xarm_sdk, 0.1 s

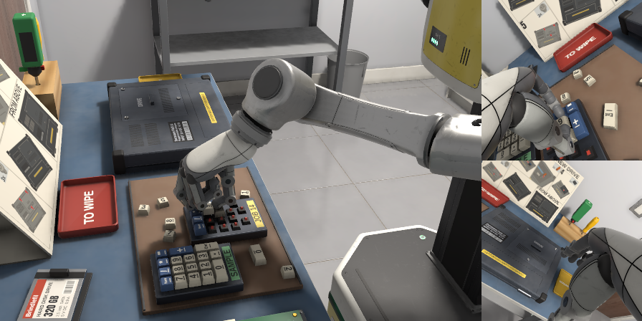R 562 -178 257, 0 0 -100, 100 0 0, 104, tips 9 -10 133, 25 112 135, 7 113 135, -11 113 131. L 710 278 40, 0 1 -100, -100 -6 0, 4, tips 17 -36 123, 19 -64 123, 7 -48 68, -11 -46 61. Camera 827 956 569, -21 -82 -54, -97 23 2
right.set_servo_cartesian([562.0, -178.2, 257.3, -179.9, 0.1, 90.0])
right.set_gripper_position(850)
right.move_thumb(8.8, -9.9, 133.1)
right.move_index(24.9, 112.2, 134.9)
right.move_middle(6.5, 112.7, 135.3)
right.move_ring(-11.4, 113.1, 131.3)
left.set_servo_cartesian([710.2, 278.4, 39.8, -180.0, 0.3, -86.7])
left.set_gripper_position(34)
left.move_thumb(17.2, -36.0, 122.5)
left.move_index(18.5, -64.5, 123.5)
left.move_middle(7.2, -48.2, 67.8)
left.move_ring(-10.7, -46.4, 60.5)

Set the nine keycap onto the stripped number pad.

right.set_servo_cartesian([562.4, -178.3, 257.1, -180.0, 0.1, 90.0])
left.set_servo_cartesian([710.1, 278.2, 38.9, -180.1, 0.3, -86.7])
left.set_gripper_position(43)
left.move_thumb(17.3, -35.1, 122.5)
left.move_index(18.7, -66.0, 123.5)
left.move_ring(-10.7, -46.5, 60.5)
